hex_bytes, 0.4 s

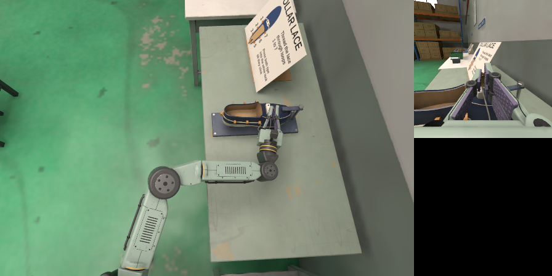R 261 824 430, 21 -4 98, 98 -1 -21, 5. Base. Camera 1024, 0 93 36, 100 0 0

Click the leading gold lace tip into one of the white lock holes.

7AA7B1886800800800FFF800800800
